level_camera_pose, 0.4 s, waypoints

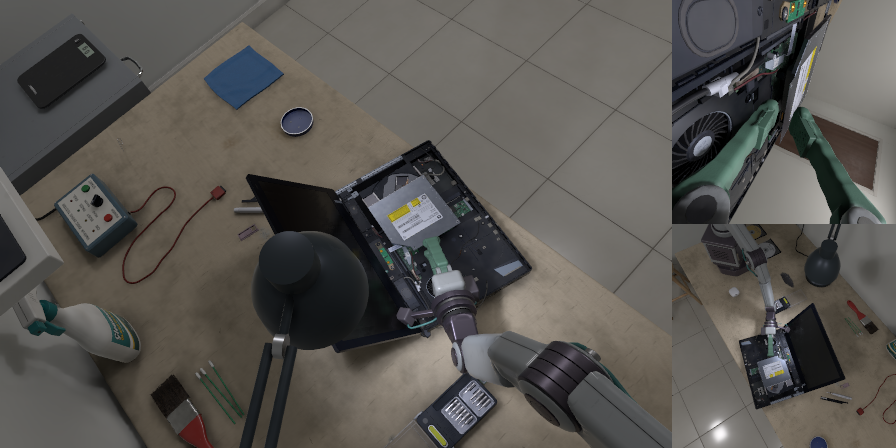R 38 808 322, -17 35 92, -6 -94 34, 14. Camera 1590, -16 89 43, 99 17 0
R510702330483535592494406534014

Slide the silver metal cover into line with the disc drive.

R508702336
